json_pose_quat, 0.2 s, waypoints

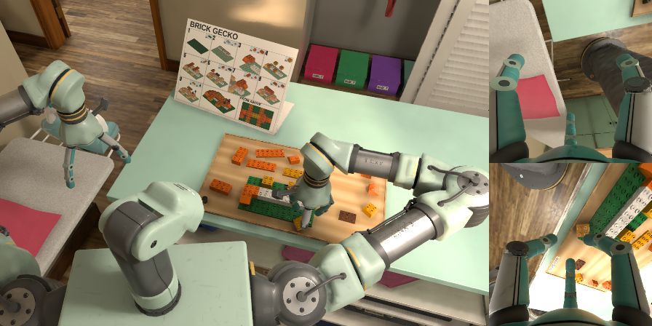R 326 -318 126, 1 0 -100, 94 -35 1, 47, tips 0 -32 147, 27 15 147, -27 16 147. L 447 216 237, 0 0 -100, 0 -100 0, 142, tips 0 82 147, 71 -41 147, -71 -41 147. Base. Camera -209 -106 970, 65 -6 -76, -7 -100 2
{"right": {"position": [0.326, -0.318, 0.126], "rotation": [0.001, 0.822, 0.569, 0.003], "gripper": 0.047, "thumb": [0.000, -0.032, 0.147], "index": [0.027, 0.015, 0.147], "middle": [-0.027, 0.016, 0.147]}, "left": {"position": [0.447, 0.216, 0.237], "rotation": [0.001, -1.000, 0.000, -0.001], "gripper": 0.142, "thumb": [0.000, 0.082, 0.147], "index": [0.071, -0.041, 0.147], "middle": [-0.071, -0.041, 0.147]}, "base": [0.000, 0.000, 0.000]}

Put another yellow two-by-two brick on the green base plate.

{"right": {"position": [0.330, -0.316, 0.125], "rotation": [0.000, 0.822, 0.570, 0.001], "gripper": 0.048, "index": [0.028, 0.016, 0.147], "middle": [-0.028, 0.015, 0.147]}, "left": {"position": [0.451, 0.218, 0.234], "rotation": [0.000, -1.000, 0.000, 0.001]}}
